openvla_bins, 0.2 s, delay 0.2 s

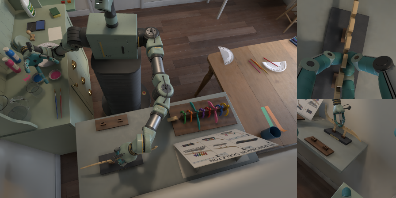R -555 -145 882, 69 69 -22, -72 67 -16, 142, tips 0 -82 147, 71 41 147, -71 41 147. L -152 303 858, -55 49 68, -72 -68 -10, 0, tips 0 7 145, 6 -9 146, -6 0 144. Base. Camera 1017, 5 -43 -90

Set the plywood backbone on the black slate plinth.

128 128 128 128 128 128 255 128 128 128 128 128 128 128 128 128 128 129 130 128 128 128 66 128 128 128 128 128 128 128 128 128 128 128 128
